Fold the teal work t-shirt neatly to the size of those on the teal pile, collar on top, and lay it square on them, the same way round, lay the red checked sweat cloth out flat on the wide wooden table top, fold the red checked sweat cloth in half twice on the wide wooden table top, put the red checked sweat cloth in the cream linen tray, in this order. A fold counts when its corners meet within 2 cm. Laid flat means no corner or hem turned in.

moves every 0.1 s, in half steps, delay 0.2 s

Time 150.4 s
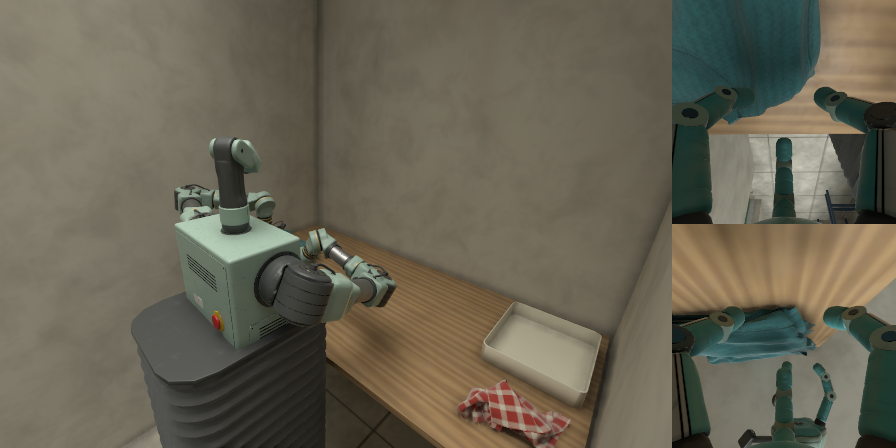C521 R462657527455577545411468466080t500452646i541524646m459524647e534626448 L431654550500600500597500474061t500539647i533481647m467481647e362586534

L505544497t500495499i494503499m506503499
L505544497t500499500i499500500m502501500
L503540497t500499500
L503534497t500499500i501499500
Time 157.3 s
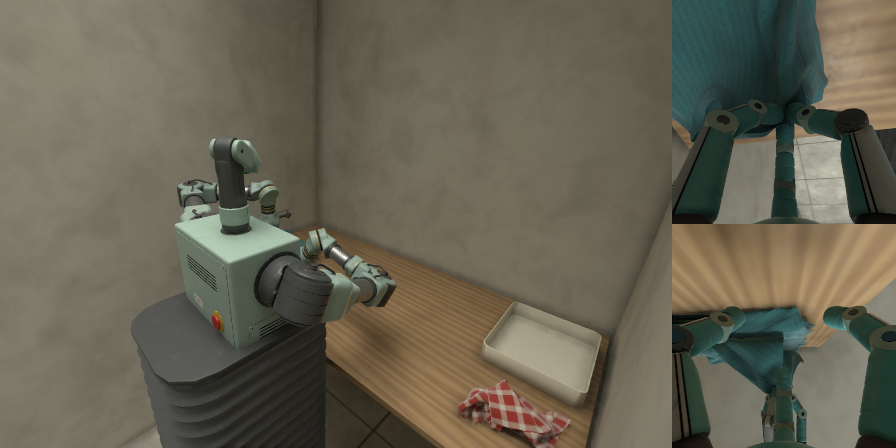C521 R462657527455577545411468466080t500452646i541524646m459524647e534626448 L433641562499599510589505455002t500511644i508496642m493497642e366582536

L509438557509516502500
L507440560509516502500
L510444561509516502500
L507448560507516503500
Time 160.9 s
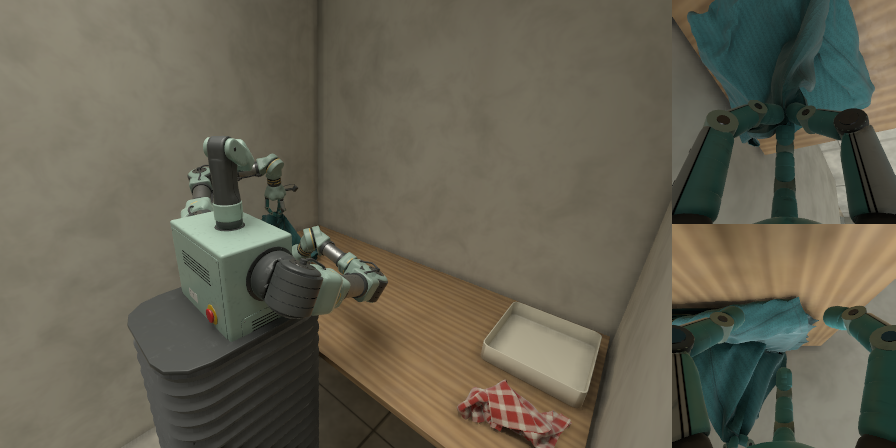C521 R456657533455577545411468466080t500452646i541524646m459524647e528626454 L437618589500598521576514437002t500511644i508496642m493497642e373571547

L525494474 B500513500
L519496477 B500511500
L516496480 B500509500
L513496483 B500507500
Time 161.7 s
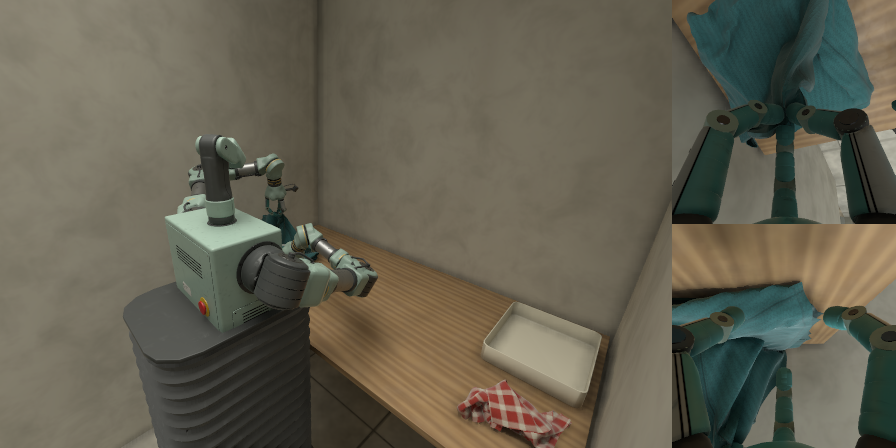C521 R450657540455577545411468467080t500452646i541524646m459524647e522626461 L437618588500598521576514437002t500511644i508496642m493497642e371570554

hold
hold
hold
R500502498
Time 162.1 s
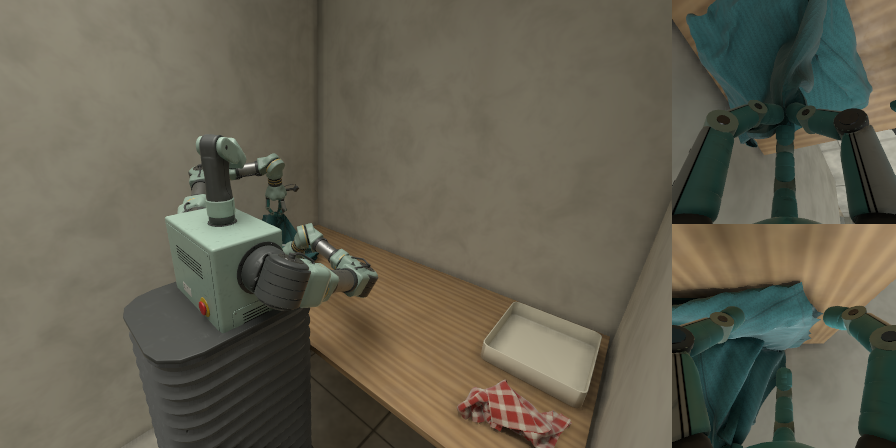C521 R450657540455577546411468467080t500452646i541524646m459524647e522626461 L437618588500598521576514437002t500511644i508496642m493497642e371570554

R500506500500500498500t500501500i499499500m501499500 L501496496
R499514504i499500500
R495520507497500497500
R494526512497500497500
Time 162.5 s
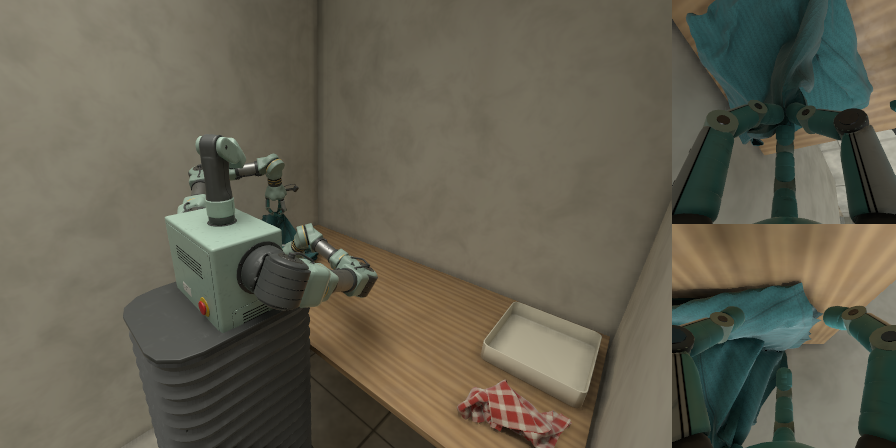C521 R450658540455577545411468467080t500452646i541524646m459524647e522626461 L437618588500598521576514437002t500511644i508496642m493497642e371570554

R491530514495500497500t500501500i499499500m501499500
R491534516495500497500m501500500
R489534515495498495500m501500500
R487534515497498495500
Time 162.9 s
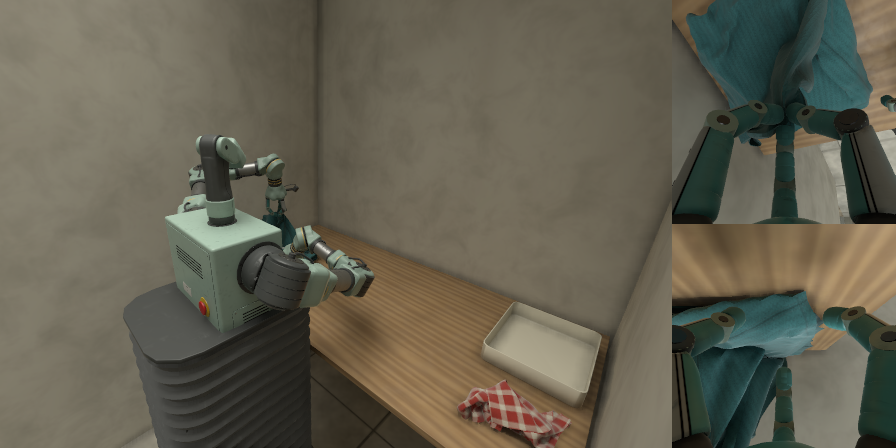C521 R449662542456579544411469467078t500453646i541524646m460523647e519627462 L437618588500598521576514437002t500511644i508496642m493497642e371570554

R487532515497500495500t500501500i499499500m501499500
R486532518497500495500i499500500
R486530518497500495500i499499500
R485526516497500495500
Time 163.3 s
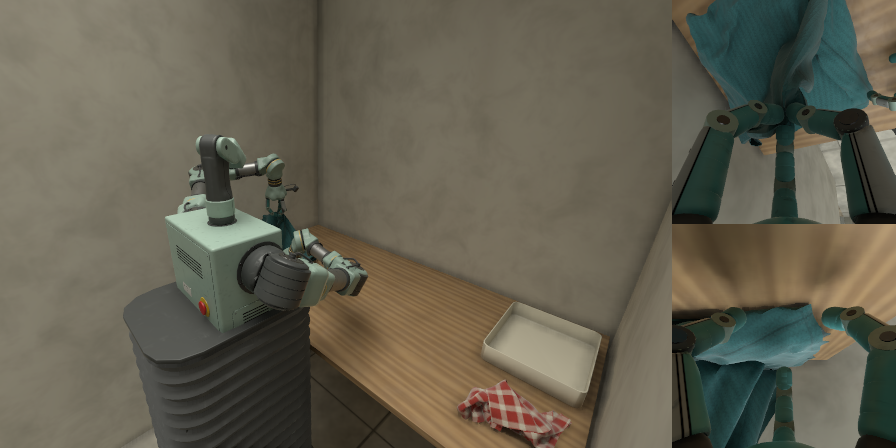C521 R448669545458581541410470467076t500454646i540523647m460523647e514628464 L437618588500598521576514437002t500511644i508496642m493497642e371570554

R487522513497500497500t500501500i499499500m501499500
R490516508m501500500
R493510506498500498500
R496504501
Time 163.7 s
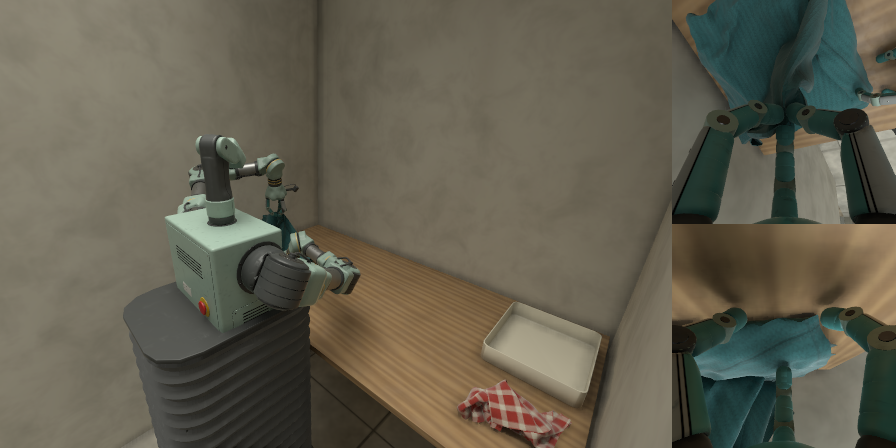C521 R445674548460583539410472468075t500454646i539522647m461522647e508628467 L437618588500598521576514437002t500511644i508496642m493497642e371570554

hold
R500500498m499500500
hold
hold
hold
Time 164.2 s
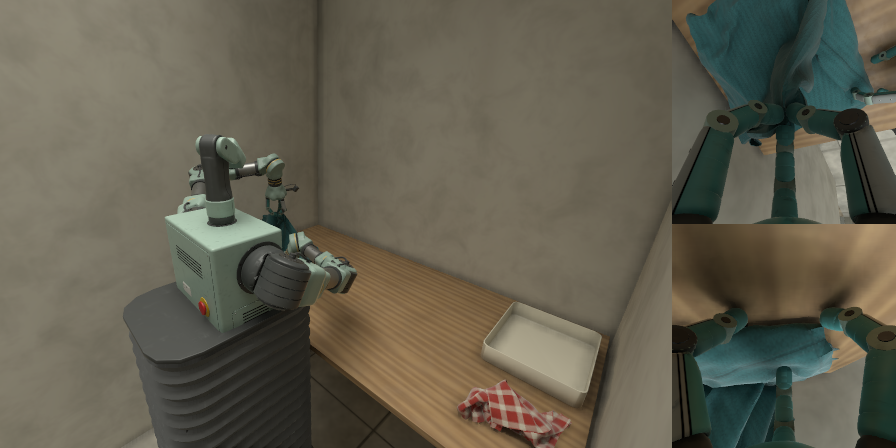C521 R444676549461584539409472468074t500455646i539522647m461523646e506628468 L437618588500598521576514437002t500511644i508496642m493497642e371570554

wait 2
Rt500502500i498499500m502499500
Rt500507499i490495498m509494499
Rt500502500i497499500m503498500
Rt500508499i490494498m512493498
R500500498t500501500i499499500m502499500
Rt500505499i493496499m509495499
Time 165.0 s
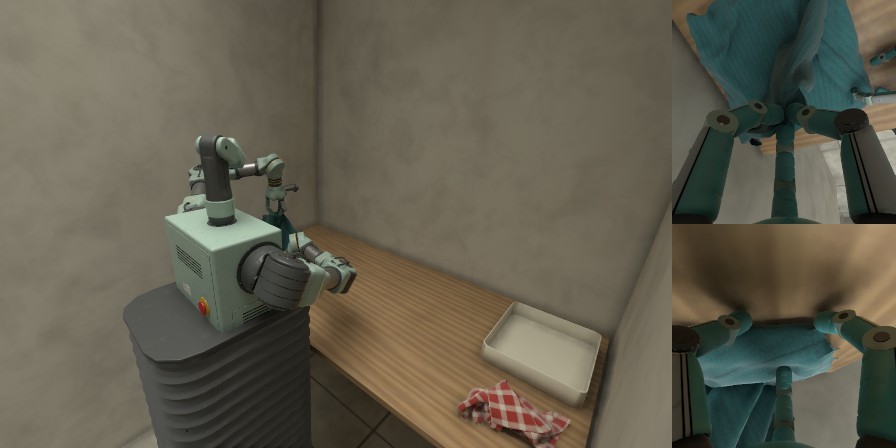C521 R444675550461583539409472468066t500459646i533519646m462522646e506628468 L437618588500598521576514437002t500511644i508496642m493497642e371570554

Rt500500501i500500501m503499500
Rt500506500i493496499m510494499
R500502498t500499501i501500501m501499500
Rt500507499i491495498m512493498
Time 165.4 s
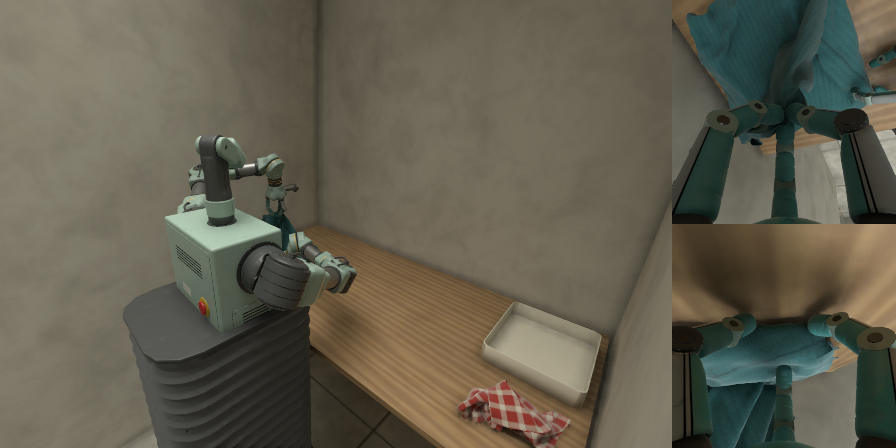C521 R444675550461583539410472468059t500463646i528516645m463521646e506628468 L437618588500598521576514437002t500511644i508496642m493497642e371570554

R500502498t500499500i501501501m501500500
Rt500507498i493496498m509494498
Rt500497501i507504502m506496501
Rt500500501i504502501m500500501
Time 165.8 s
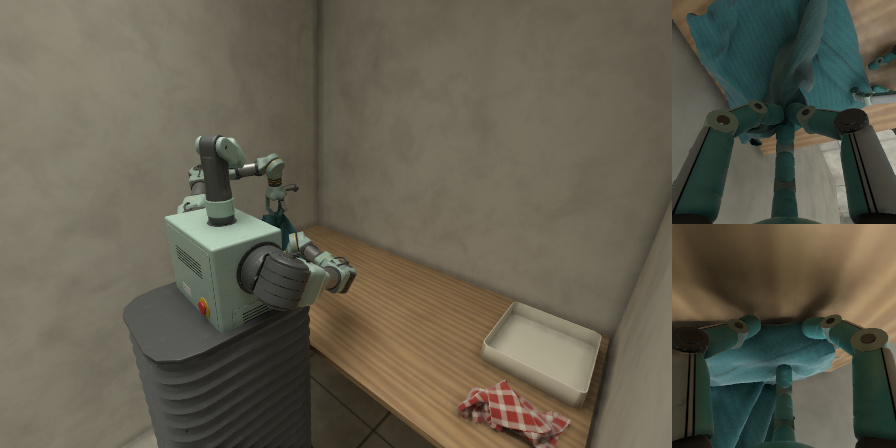C521 R444675550460583539410472468052t500468646i524514645m464521646e506628468 L437618588500598521576514437002t500511644i508496642m493497642e371570554

Rt500501501i497498500m505497500
Rt500501500i501501500m500499500
Rt500506498i493496498m510494498
Rt500501500i502501501m500499500
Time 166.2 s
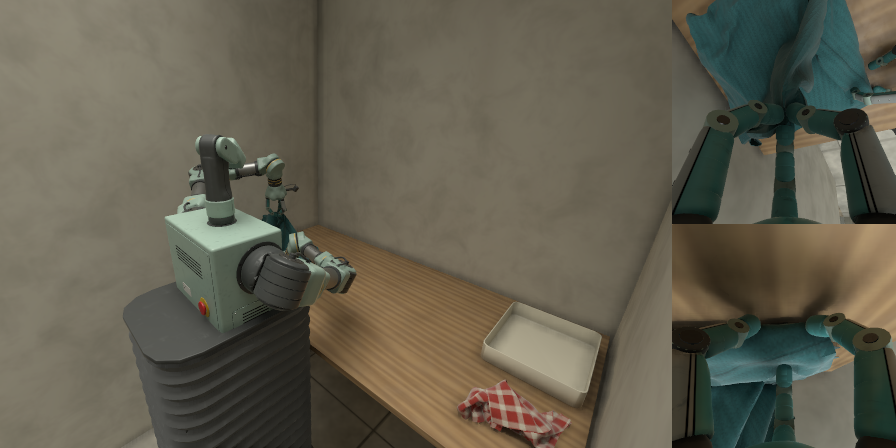C521 R444675550460583539410472468054t500468646i526515646m464521647e506628468 L437618588500598521576514437002t500511644i508496642m493497642e371570554

R500502498t500506498i492495497m510494498
R500502498t500514495i482490492m522487493
Rt500498501i501501501m501499500
Rt500503500i495497499m511493498
Rt500491504i513507505m507496502
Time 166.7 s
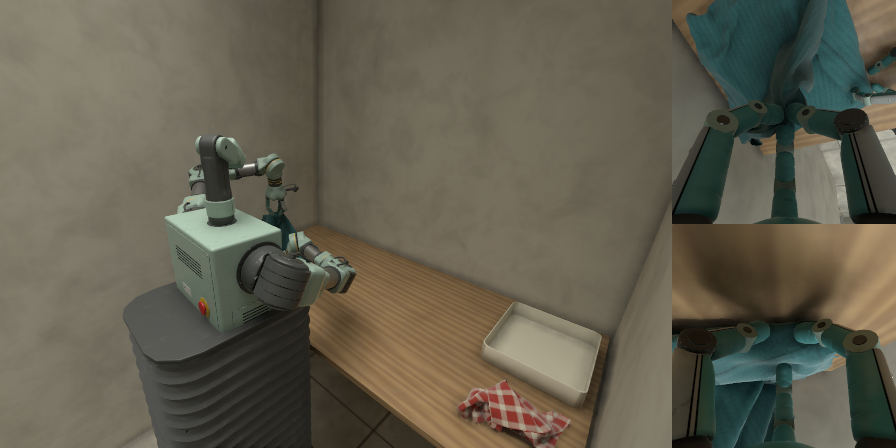C521 R443675550460583539410472468033t500479643i513508642m468519645e506628468 L437618588500598521576514437002t500511644i508496642m493497642e371570554

Rm509495502
Rt500499501i501501501m502498500
R500508498t500507498i490495497m507496497
Rt500503499i497499499m506496498
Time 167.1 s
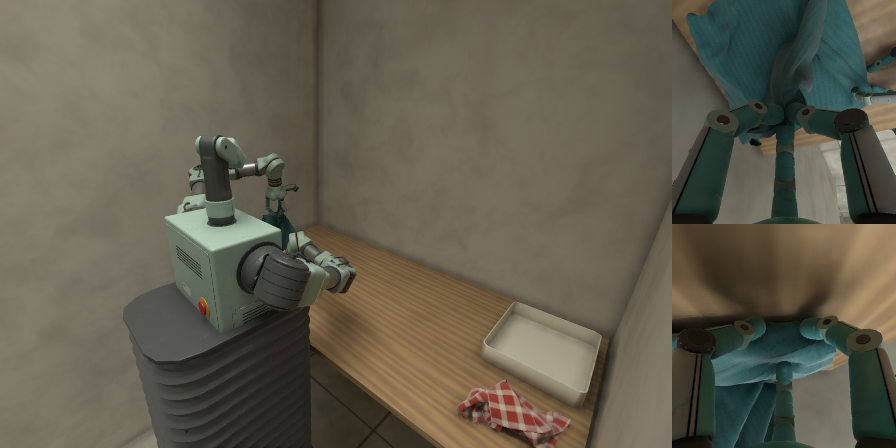C521 R444675550460583539410472468046t500471647i523513646m468519648e506628468 L437618588500598521576514437002t500511644i508496642m493497642e371570554

Rt500510496i490494495m519489494
Rt500502500i498498500m506496500
Rt500510496i487492494m517490495
Rt500499501i500500501m506496499
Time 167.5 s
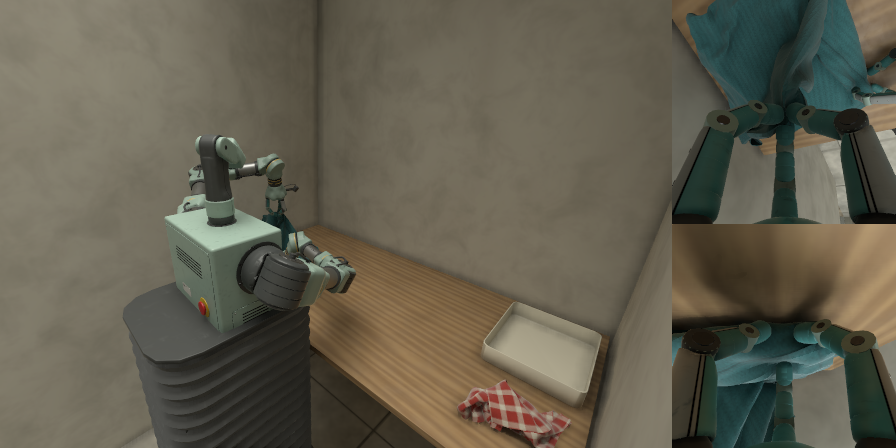C521 R443675551460583539410472467032t500480644i514508643m469518646e506628468 L437618588500598521576514437002t500511644i508496642m493497642e371570554

Rt500507497i491495496m518489494
R501508496t500496503i504503504m504498500
Rt500505498i494496497m515491495
Rt500512494i486492490m526485489
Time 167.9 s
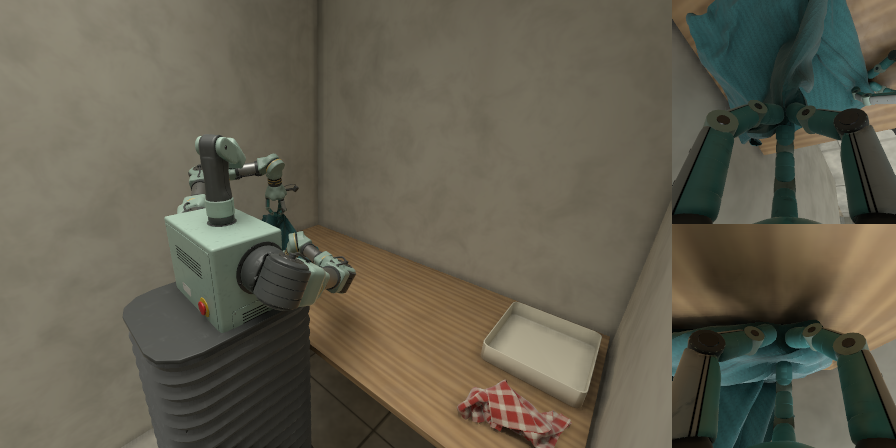C521 R443675551460583540410472467023t500485643i508504641m469518646e506628468 L437618588500598521576514437002t500511644i508496642m493497642e371570554

Rt500514493i484491489
Rt500507498i492495496m523487492
Rt500486506i520509509m506497502
R507512494t500491505i511504507m500501501
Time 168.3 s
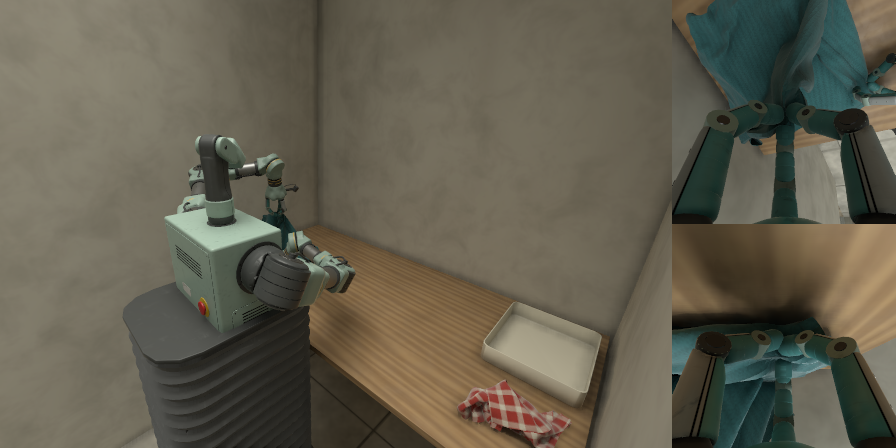C521 R443674551460582540410472467012t500491640i500503638m474514644e505628468 L437618588500598521576514437002t500511644i508496642m493497642e371570554

Rt500498502i503500503m506497499
Rt500501500i499499500m505497499
Rt500507497i491495495m514491496
Rt500512494i486492490m523486491
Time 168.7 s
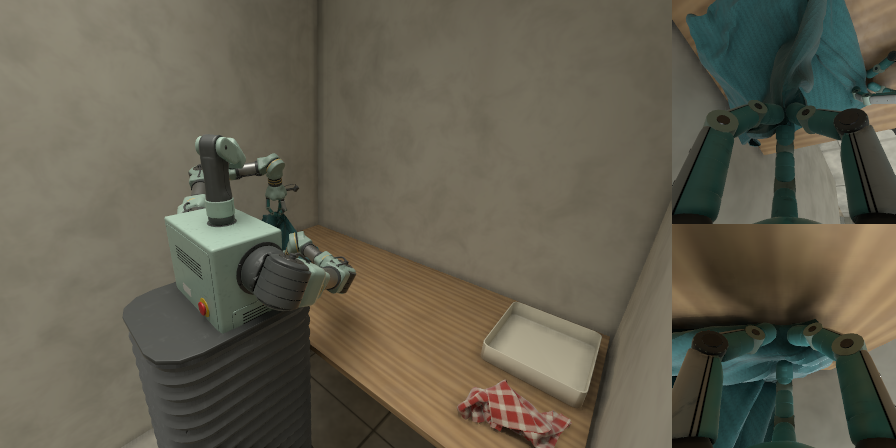C521 R444674551460583540410472467024t500484645i509505644m471518646e506628468 L438618588500598521576514437002t500511644i508496642m493497642e371570554

Ri487492492m522487492
Rt500493504i509504506m499500501
Rt500489505i517508507m505497502
Rt500495503i507502504m501499501
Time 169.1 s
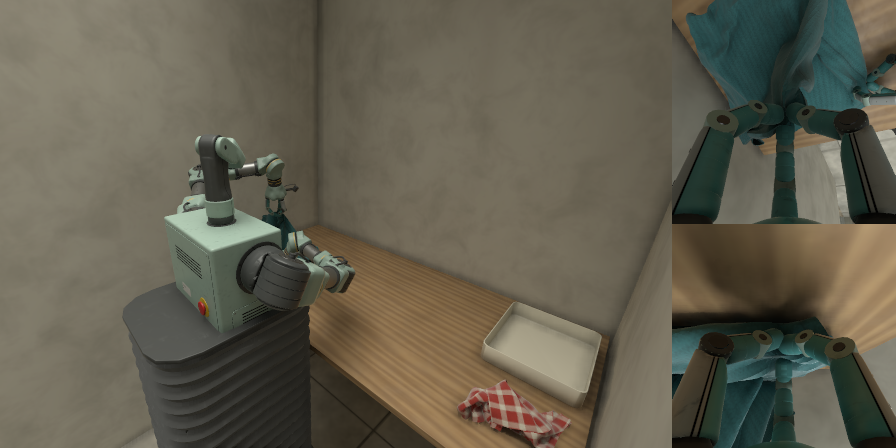C521 R443674551460582540410472467012t500491642i501503640m474515645e505628469 L437618588500598521576514437002t500511644i508496642m493497642e371570554

Rt500507497i492495496m512492497
R498512498t500506498i494496498m508495498
Rt500512494i486492491m519488492
Rt500500501i499500500m507496498
